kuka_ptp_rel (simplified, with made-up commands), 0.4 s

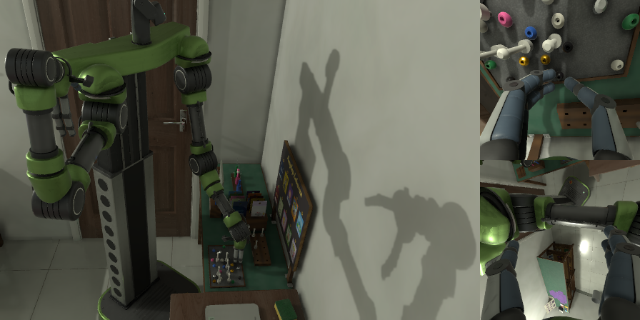R joints 58 78 110 4 108 -4, 188 -405 1668, -23 36 -90, 56 -71 -43, 126, tips 0 -75 146, 12 74 147, -12 74 147. L joints -17 9 53 -27 -87 -40, 434 164 756, 6 -4 -100, -42 90 -7, 13, tips 0 16 146, 12 -15 146, -12 -15 147. Torso joints 797. Base. Camera 1021 -940 2165, -42 71 -56, 83 55 9

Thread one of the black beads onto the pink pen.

L: PTP_REL {A1 -0.05, A2 0.98, A3 -2.62, A4 -0.04, A5 1.45, A6 0.81}
L: GRIP(13.4)
